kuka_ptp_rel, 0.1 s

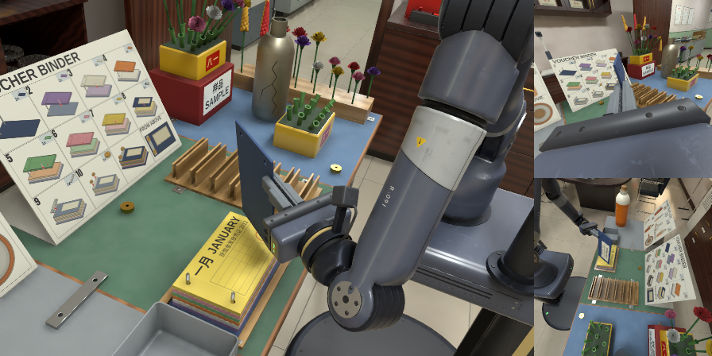R joints -78 56 97 -68 104 -35, 324 269 230, 79 -61 4, -61 -78 17, 3. Torso joints 509. Base. Camera 158 784 621, 26 -77 -58, -91 -40 11

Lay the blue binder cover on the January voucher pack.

PTP_REL {A1 -0.68, A2 0.99, A3 1.09, A4 -2.35, A5 -1.05, A6 -4.38}
GRIP(0.0)
